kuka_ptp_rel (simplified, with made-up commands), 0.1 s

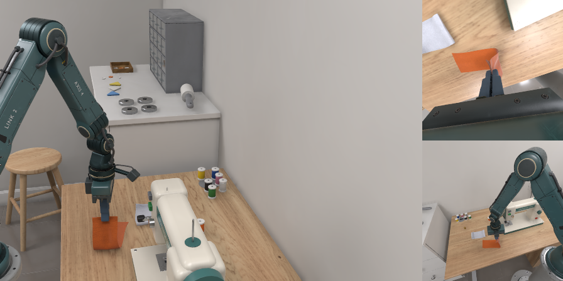R joints 3 35 124 0 21 52, 370 -18 103, -1 0 -100, -82 -57 1, 2. Camera -417 -744 784, 81 42 -40, 47 -88 3

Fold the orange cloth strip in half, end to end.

PTP_REL {A1 -1.56, A2 2.84, A3 -3.31, A4 -0.01, A5 0.47, A6 1.57}
GRIP(4.4)
